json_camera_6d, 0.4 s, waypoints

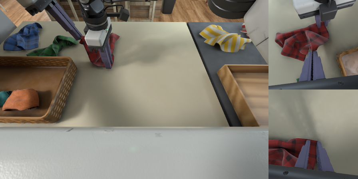R -112 -115 472, 0 50 87, -10 86 -50, 19. L -228 -217 431, 33 47 82, -17 88 -44, 2. Base. Head 0 60. Camera 1145, 0 -50 -87
{"right": {"position": [-0.112, -0.115, 0.472], "rotation": [0.995, 0.086, -0.050, -0.099, 0.862, -0.498], "gripper": 0.019}, "left": {"position": [-0.228, -0.217, 0.431], "rotation": [0.928, -0.011, -0.373, -0.167, 0.881, -0.442], "gripper": 0.002}, "base": [0.000, 0.000, 0.000], "head": [0.000, 1.046]}

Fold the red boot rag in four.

{"right": {"position": [-0.112, -0.115, 0.475], "rotation": [0.995, 0.086, -0.050, -0.099, 0.862, -0.498], "gripper": 0.012}, "left": {"position": [-0.228, -0.217, 0.431], "rotation": [0.928, -0.013, -0.373, -0.166, 0.881, -0.442], "gripper": 0.000}, "base": [0.000, 0.000, 0.000], "head": [-0.001, 1.045]}
